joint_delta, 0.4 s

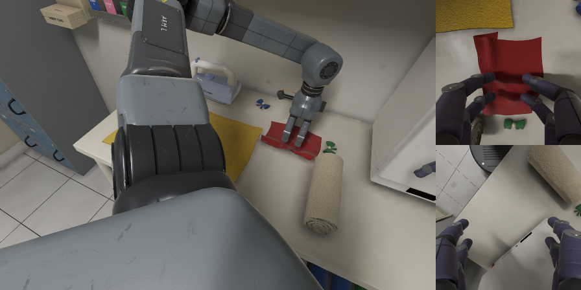R joints 92 13 -83 91 92 -97 -12, 608 105 197, 0 0 -100, 0 100 0, 151, tips 22 -87 176, 22 87 176, -22 87 176, -22 -87 176. L joints -16 104 -7 97 -78 67 48, 507 505 36, -1 0 -100, 73 68 -1, 52, tips 22 36 176, 22 -35 176, -22 -35 176, -22 35 176. Torso joints 664. Head 71 49. Camera 75 74 603, 21 62 -75, 95 -32 0

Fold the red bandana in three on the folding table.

R500498500496500500498500 L435493540490489473500501t500500500i500500500m500500500r500500500
